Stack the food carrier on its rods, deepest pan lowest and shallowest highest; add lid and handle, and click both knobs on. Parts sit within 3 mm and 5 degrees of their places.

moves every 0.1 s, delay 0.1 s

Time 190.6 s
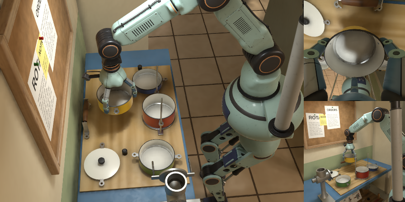C550 R469731453500600500537500593125t500430648i561536648m440535648e544635471

R536452504500501500500
R543459504500501500500
R549466505500502499500
R553474506
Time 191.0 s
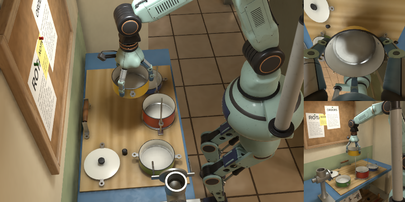C550 R485711454499600500539501592125t500430648i561536648m440535648e563623475

R557480506500501499500
R557487506500501499500
R553494506500501499500
R541501504
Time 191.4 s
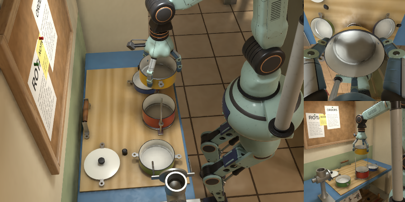C550 R510704457499600499541501591125t500430648i561536648m440535648e587615481

R525506502
R512507501
R504503501
R501501500500501499500i476487502m524488502
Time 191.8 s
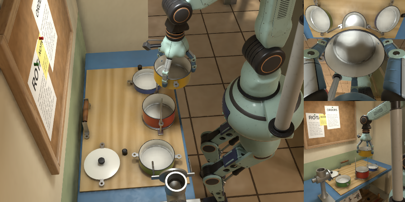C550 R520706458500600499541501591125t500430648i561536648m440535648e597614484

hold
hold
R494504499
R487509499
